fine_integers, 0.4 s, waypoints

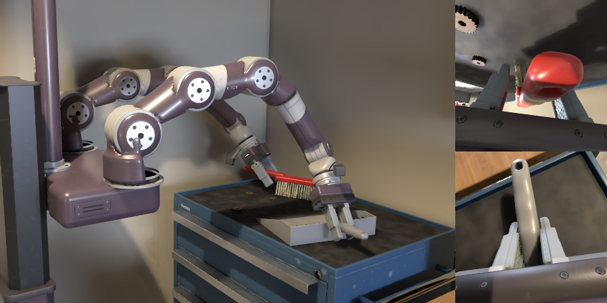R 504 -409 991, -16 -60 -78, -97 25 1, 26. L 663 38 1002, 28 -58 -77, 91 41 3, 57. Camera -419 -1194 1435, 58 79 -21, 81 -59 2
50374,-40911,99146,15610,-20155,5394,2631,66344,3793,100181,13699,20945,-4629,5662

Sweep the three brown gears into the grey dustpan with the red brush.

50338,-40926,99179,15589,-20087,5361,12,66264,4168,100525,14190,21522,-4602,5662
